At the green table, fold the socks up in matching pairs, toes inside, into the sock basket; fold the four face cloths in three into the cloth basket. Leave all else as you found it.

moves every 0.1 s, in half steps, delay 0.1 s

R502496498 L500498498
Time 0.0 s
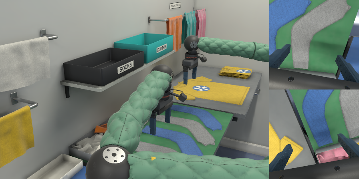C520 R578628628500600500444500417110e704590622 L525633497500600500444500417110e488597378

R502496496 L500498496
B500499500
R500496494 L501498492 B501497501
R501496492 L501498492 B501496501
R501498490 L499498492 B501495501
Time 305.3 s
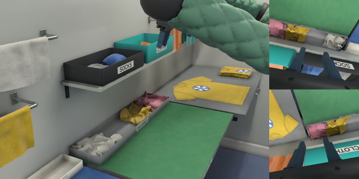C520 R574560617481598510452500412042e692536669 L528560545477596513452500412042e520503412

hold
hold
hold
hold
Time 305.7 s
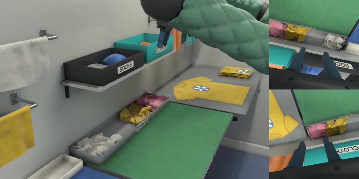C520 R574560616481598510452500412042e692536669 L528560544477596513452500412042e520503412

R488530471496498504488 L500520476500508498518e493520485
R476562448491498507500 L500544456502518498500e489538459
R467582435487496509500 L497556444504522498500
R465578435487496511500e466532503 L499556444502520498500
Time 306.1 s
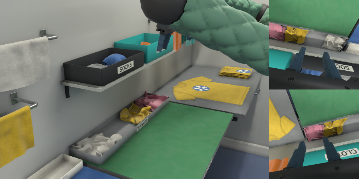C520 R571567612479598507453496412041e689538669 L528564540478597514447501415045e520506407

R469580436487496511500e468532503 L502556448502520498500
R471578438487496511500 L504554450502520498500
R471580440487496509500 L502554450502520498500
R469578438487496509500 L502556448502520498500
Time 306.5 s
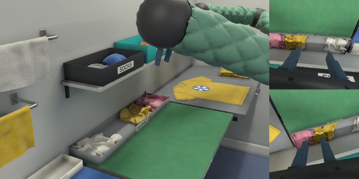C520 R564584599472596498456485412030e684544670 L528576530482597519435503424060e518517394

R469578438487496511500 L502556448502520498500e500552448
R469576438489496511500 L502554448502520498500e504548448
R467574440489496511500 L500552450504520498500e508548447
R463572439487496511500 L502552450504522498500
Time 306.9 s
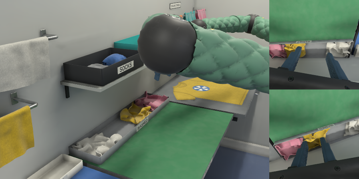C520 R557601587466593488459474412030e676552670 L528588519487596523425505434060e519527382

R453562442487496511500e443540491 L500544456508522497500
R443552442487494513500e437536487 L501540462512522499500
R435546443487494513500 L499536462514522499500
R431544443489494513500 L501534464516524499500
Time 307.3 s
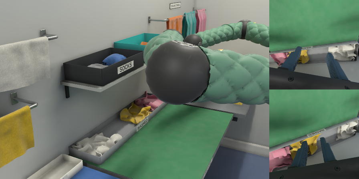C520 R547615574459589479465463414030e665560668 L527599510492595530415509448060e523537368

R429542446489494515500 L501532466516524501500
R431542443487494515500e434550475 L501532464516524501500
R433542445487496515500e436550473 L501532466516524499500
R431542447487496515500e433548469 L501532466516524499500
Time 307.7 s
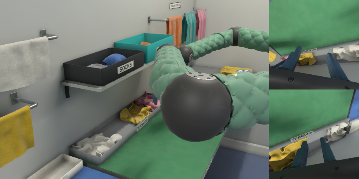C520 R532625562453583469473453416030e651570664 L527607502499591541407515465060e529547354

R431544447487494513500e435558467 L501534466516524499500
R431538447489494513500e439554467 L501530466516522501500
R434540449489496513500e441558463 L503530468516522501500
R436538453489496513500e443556461 L504530470516522499500
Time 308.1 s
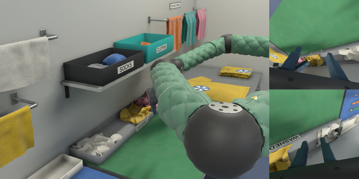C520 R517634551447575460480444420030e639580658 L526614495507586551403518483060e537556342

R443532465491496507500e449542464 L502524476514518499500
R448526476492498503500e453528468 L503522484514516499500
R453522484494500498500 L501518488514514499500
R457524485494500497500 L503516490514514499500
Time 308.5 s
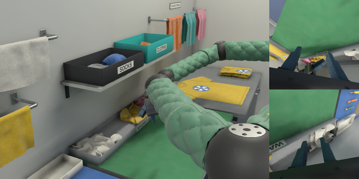C520 R504642543445569454486437423030e628588651 L527620489516579559402520500060e544561334

R457520487494500497500 L503514492516512499500
R457522485494500497500 L503516490516512499500
R457520485496500496500 L501516490514512499500
R457522485496498496500 L501516490514514499500
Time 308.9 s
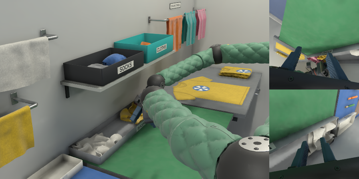C520 R495648539447569451484435426030e621592646 L526624487523572565403520511060e547564331

R457522485494498497500 L503516490514514499500
R461522487494500497500e463524463 L503514492514512499500
R477512492e474514474 L504506496
Re487506487
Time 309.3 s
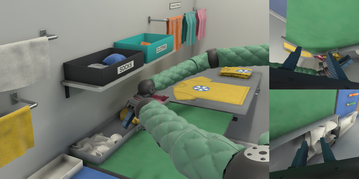C520 R485653536450568447482432429030e614596639 L526628485530565570405520522060e550567329

L504496502
hold
hold
L502498500
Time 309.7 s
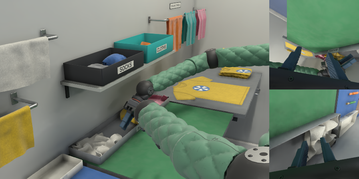C520 R484654536450568447482432429030e613596639 L526628485530564570405519523060e550567329

R502498502 L504498502
R502498504 L504500506
R502498506 L504498506500502500500
hold
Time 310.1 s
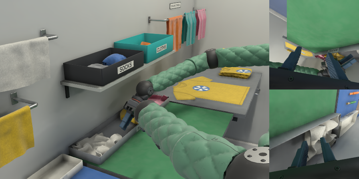C520 R484654536450568447482432429030e613596639 L526629485530564570405520523060e549567329

hold
hold
R497504492500500498500
R491510487502500496500
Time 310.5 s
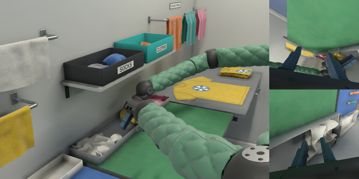C520 R484654537450568447482432429030e613596639 L526629485531564570405520524060e549567329

R489514485502500496500 L502498502
R489514487502502496500
R491516485502502496500
R489514485502502496500
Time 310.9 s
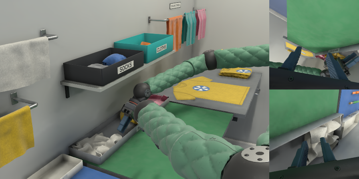C520 R481657534452570448480433428030e610597635 L526629485531564570405520524060e549567330

R489514485502500496500
R491514487502500496500
R495508490
hold
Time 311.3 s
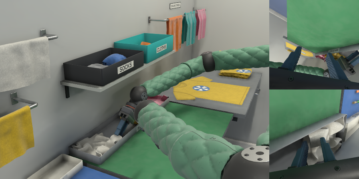C520 R478661531454573449477435428030e606599631 L526629485531564570405520524060e549567330

hold
hold
hold
R502496500500500500494
hold
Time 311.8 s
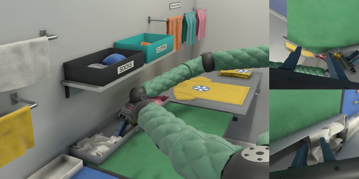C520 R478662530454573449477435428030e605599631 L526629485531564570405520524060e549567330

hold
R502496502500500500494
hold
R504496500500500500494
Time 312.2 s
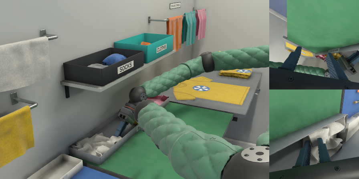C520 R478661530454573449477435428018e605599630 L526629485531564570405520524060e549567330

R504498500
R502498500500500500496
hold
R504496500500500500497
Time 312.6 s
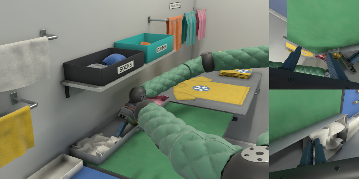C520 R478662530454573449477435428006e605599630 L526629485531564570405520524060e549567330

hold
hold
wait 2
R508480503500500504500e498492500 L504498500500500500520
R515464507503500508500
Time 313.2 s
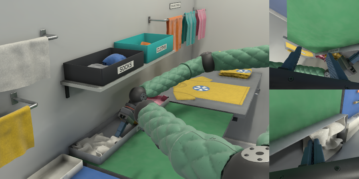C520 R478662530454573449477435428002e605599630 L526629485531564570405520524060e549567330

R517456511505500510500 L504496502
R519458508505500508500
R521456506505500508500
R525458508507498509500 L502498500502500502500
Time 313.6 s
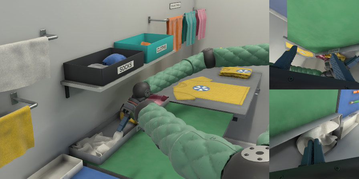C520 R481654532450572451480436426002e608594635 L527629485531564570405520524080e549567330

R533458511509496511500e514476519 L504498498
R541456511511494513500e518472523 L504498498504502502500
R549454510513492513500e522474524 L506498498506502502500
R551456510513490513500e524476524 L506498498506502502500
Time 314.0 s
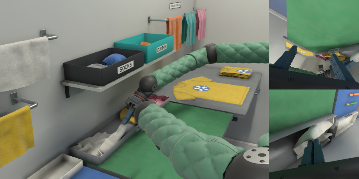C520 R487646534446571455487439422002e612588640 L527629485531563571405519525080e550567329

R551458512513490513500e526472526 L506500496506504502500
R551458512515490513500e526474524 L506500496506504502500
R551456512515490513500e526478522 L506500496506502502500
R551458510513490513500e526480520 L506498496504502502500
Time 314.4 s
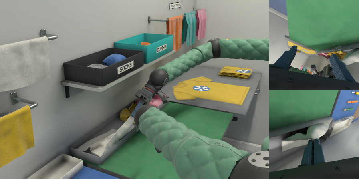C520 R497637536442570458498447415002e619582647 L527630484532560573405516528080e551568328

R553458510513488513500e528474522 L506500498504502502500
R551456512515488513500 L506500500506504502500
R549454514515484509500 L506502500506504502500
R547454514514482505500 L506502502506502502500
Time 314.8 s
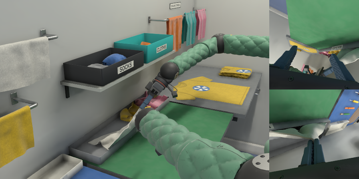C520 R507629538438568461509457410002e627576652 L528630483533558575406514530080e552569327

R547450514514478503500 L506504503506502502500
R547452516516478503500e523442512 L508506505506502502500
R545452516516478503500e523444512 L506506505506502502500
R546452518514478503500e525450510 L506506505506502502500
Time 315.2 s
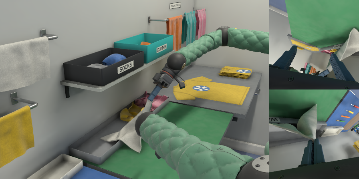C520 R517619541442571459524467409002e633565656 L529632484534554577406512533080e552569327

R545454516514478501500 L506506505506502502500e489508509
R544450518514478503500 L506504505506502502500e489502509
R546448518516476503500 L506504503508502501500e489498509
R545456516514478503500 L508506503506502502500
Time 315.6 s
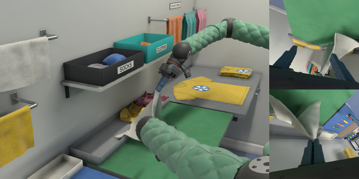C520 R526609545447574459539478411002e641554660 L530633485535551579407510535080e552570327

R546454518514476503500 L507504507506502502500
R546454520514476503500 L509506511506502500500
R540460525512476501500 L507506517506502502500
R536466527510474501500 L508506525506502502500
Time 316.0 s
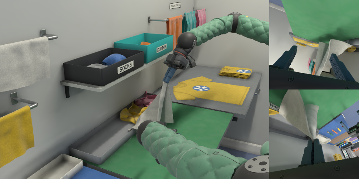C520 R535600549452577458553488416002e649548662 L531635486536547581407508536080e551571328

R535470531508474501500 L509506533508502501500
R535470531506472503500 L509506535508502501500
R535472531506472503500 L507506536506502502500
R535472531506474502500 L509506535506502502500
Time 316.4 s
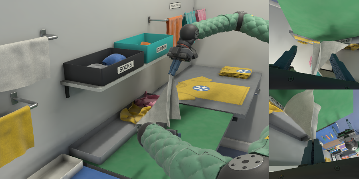C520 R542594555459579455568494427002e657547665 L532637492536543583408505538080e546573332

R533472531506474502500e527500508 L509506533506502503500
R533470531506472502500 L509506535508500503500
R531474530506474502500 L507504536508500501500
R528480526504478502500 L507506536506502502500
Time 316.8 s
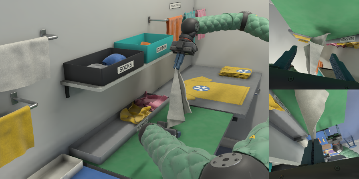C520 R548589561467581451581498442002e665547667 L533639500537540584408501540080e541576337

R520490518504486502500 L509504533
R513500511502492502500 L511504533502500500500
R506508503 L511502533504500500500e480532528
R504512502 L509502533e482538528
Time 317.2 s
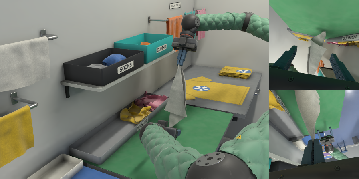C520 R552587565472582450587500451002e669549668 L535640507537537585409500540080e537579343

R504514500 L511502535e479532532
R504514500 L509500535502500500500e477524534
R502514502 L511500535
R502512502 L511502533
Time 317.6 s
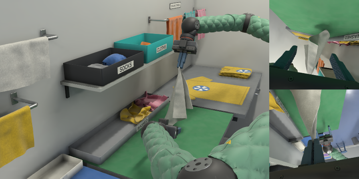C520 R553590565472582450588500452002e669550669 L536641514538535585409500541080e534585348

R504512502 L511502533502500500500e483530532
R504510500 L509502531e484532529
R502506500 L506500520
R502502500
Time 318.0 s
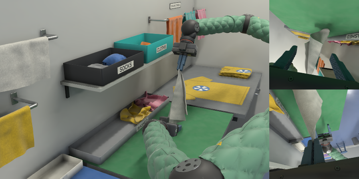C520 R552593565472582450588500452002e669552669 L538642521538534586409499541080e531589353

L502496500500498500500
L504498500
hold
hold
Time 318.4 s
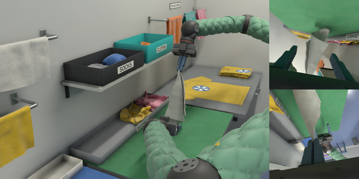C520 R552594565472582450588500452002e669552669 L538642522537534586408499540080e530589354

hold
hold
hold
hold
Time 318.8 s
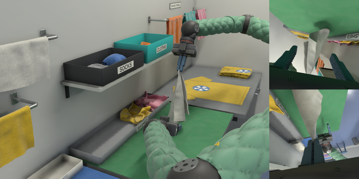C520 R552594565472582450588500452002e669552669 L538642522537534586408499540080e530589354

hold
hold
hold
hold
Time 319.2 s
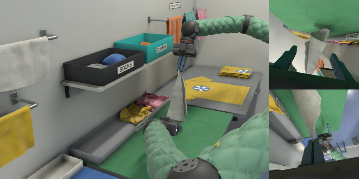C520 R552594565472582450588500452002e669552669 L538642522537534586408499540080e530589354

hold
hold
hold
hold
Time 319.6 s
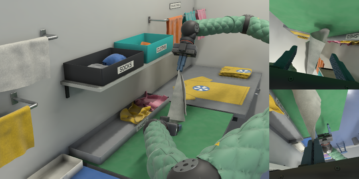C520 R552594565472582450588500452002e669552669 L538642522537534586408499540080e530589354

hold
hold
hold
hold
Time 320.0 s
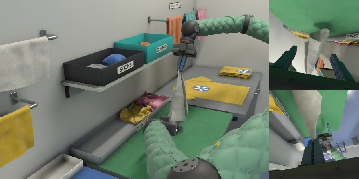C520 R552594565472582450588500452002e669552669 L538642522537534586408499540080e530589354

hold
hold
hold
hold
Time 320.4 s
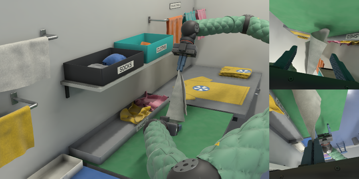C520 R552594565472582450588500452002e669552669 L538642522537534586408499540080e530589354

hold
hold
hold
hold
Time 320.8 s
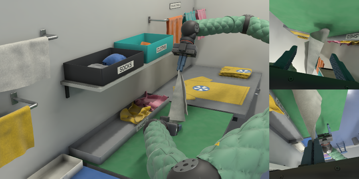C520 R552594565472582450588500452002e669552669 L538642522537534586408499540080e530589354

hold
hold
hold
hold
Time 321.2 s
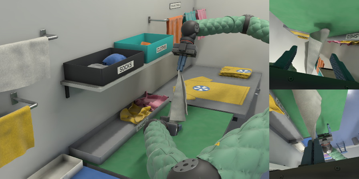C520 R552594565472582450588500452002e669552669 L538642522537534586408499540080e530589354

hold
hold
hold
hold
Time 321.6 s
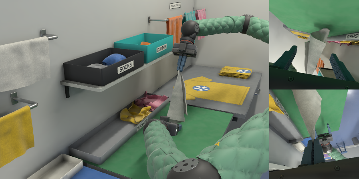C520 R552594565472582450588500452002e669552669 L538642522537534586408499540080e530589354

hold
hold
hold
hold
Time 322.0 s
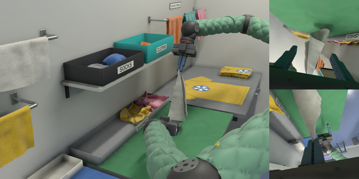C520 R552594565472582450588500452002e669552669 L538642522537534586408499540080e530589354

hold
hold
hold
L506498503500500500460
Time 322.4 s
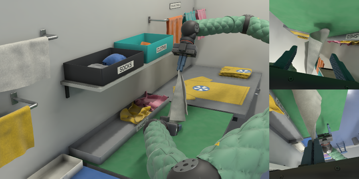C520 R552594565472582450588500452002e669552669 L538642522537534586408499540080e530589354

L522498520504492500460
L537498541506482498460
L546496550508478497469
L548494552508478499500
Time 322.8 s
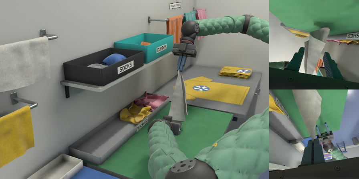C520 R552594565472582450588500452002e669552669 L542643526533532589406500535040e529591356

L550498550508478499500
L548496550508478499500
L548496550508478499500e456488576
L548496550506478500500e461502581
